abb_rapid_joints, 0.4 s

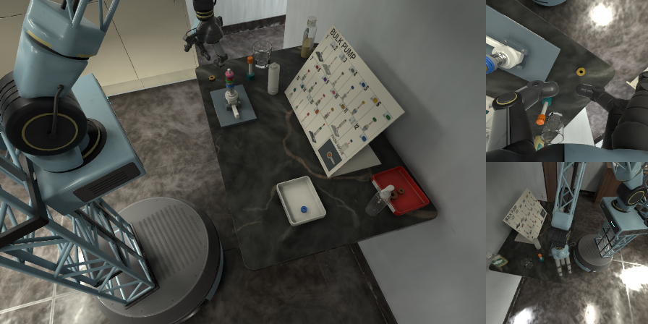R joints -3 42 35 114 -40 37 -36, 576 296 867, -1 -1 -100, -17 98 -1, 28, tips 0 -26 158, 30 124 157, 0 25 160, -30 122 159. Torso joints 511. Camera 202 -561 1551, 27 48 -83, 84 -54 -4
MoveAbsJ [-2.7,42.4,34.6,113.8,-40.2,37.0,-36.2], vmax, fine, tool0;
g_MoveTo 27.9;
Set_thumb [0.0,-26.5,157.9];
Set_index [30.3,124.3,157.1];
Set_middle [0.0,24.7,160.2];
Set_ring [-30.3,122.1,159.3];
Set_torso [511.2];

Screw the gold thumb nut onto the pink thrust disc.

MoveAbsJ [-7.5,51.3,33.6,109.6,-50.3,35.2,-43.6], vmax, fine, tool0;
Set_thumb [0.0,-26.4,158.0];
Set_index [30.3,123.7,157.7];
Set_middle [0.0,24.8,160.1];
Set_ring [-30.3,126.1,155.4];
Set_torso [512.1];
